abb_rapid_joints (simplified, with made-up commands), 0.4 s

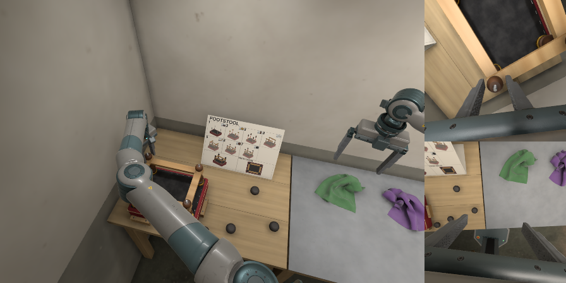R joints 113 10 -90 80 -68 97 -108, 603 32 516, 0 0 -100, 0 -100 0, 128. L joints 84 77 -96 46 -82 80 -133, 467 857 225, 0 0 -100, -98 19 0, 49. Torso joints 842. Base. Camera -44 301 1176, 59 25 -76, 42 -91 3
T_ROB_R: MoveAbsJ [112.8,9.5,-90.3,80.0,-68.4,97.1,-108.2], v10, fine, tool0;
T_ROB_R: g_MoveTo 128.0;
T_ROB_L: MoveAbsJ [83.7,77.1,-96.1,45.7,-82.4,79.8,-133.0], v10, fine, tool0;
T_ROB_L: g_MoveTo 49.3;
Set_torso [842.1];
Set_base [0.0,0.0,0.0];

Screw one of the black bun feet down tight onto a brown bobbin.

T_ROB_R: MoveAbsJ [112.8,9.6,-90.2,80.1,-68.4,97.1,-108.1], v10, fine, tool0;
T_ROB_L: MoveAbsJ [86.1,77.9,-95.5,47.1,-84.2,82.1,-132.2], v30, fine, tool0;
Set_base [0.0,-0.1,0.0];
